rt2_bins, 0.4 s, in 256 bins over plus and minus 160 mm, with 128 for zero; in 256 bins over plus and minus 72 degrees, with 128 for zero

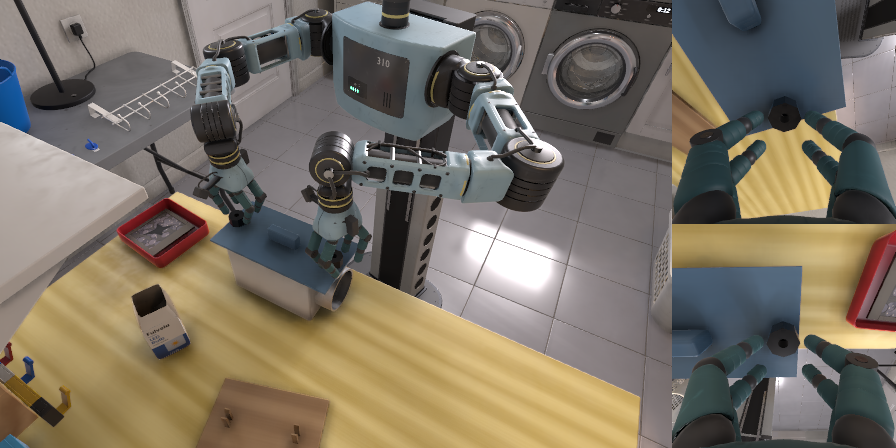R 517 -15 159, -8 -2 -100, 26 -97 0, 41, tips 18 -29 131, 19 29 131, -19 28 131, -19 -28 131. L 470 240 159, 1 8 -100, -100 8 0, 42, tips 19 29 131, 19 -29 131, -19 -28 131, -19 29 131. Base. Camera 842 609 756, -50 -51 -69, -71 71 -1

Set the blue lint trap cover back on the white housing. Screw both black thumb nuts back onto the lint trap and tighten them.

0 138 121 128 128 128 213 160 128 128 128 128 128 128 128 128 128 128 128 128 118 122 127 127 127 213 160 128 128 128 128 128 128 128 128 128 128 128 128 128 128 128
